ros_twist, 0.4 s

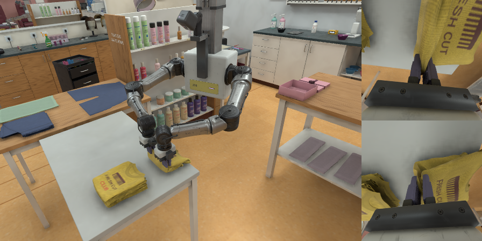R 595 -51 71, 0 0 -100, -95 31 0, 9. L 639 86 69, 0 0 -100, -95 31 0, 9. Base. Camera 1312 658 831, -71 -49 -51, -55 84 -5

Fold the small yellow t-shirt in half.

right_twist: {linear: {x: 0.047, y: -0.017, z: -0.052}, angular: {x: 0.00, y: 0.00, z: 0.00}}
right_gripper: {position: 0.004}
left_twist: {linear: {x: 0.047, y: -0.016, z: -0.051}, angular: {x: 0.00, y: 0.00, z: 0.00}}
left_gripper: {position: 0.005}
cmd_vel: {linear: {x: 0.000, y: 0.000}, angular: {z: 0.000}}
